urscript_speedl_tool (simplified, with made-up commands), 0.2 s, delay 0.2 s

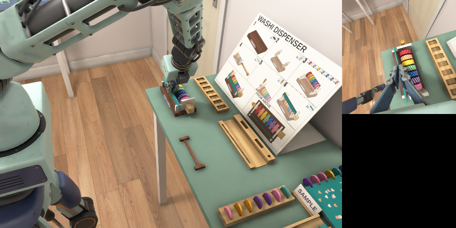R 2 603 804, -16 88 45, 94 0 33, 3. Base. Camera 672, 0 67 74, 100 0 0

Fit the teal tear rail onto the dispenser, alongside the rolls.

speedl(in_tool([0.000, 0.000, 0.003, 0.00, 0.00, 0.00]), a=5)
rq_move(255)
set_base([0.000, 0.000, 0.00])
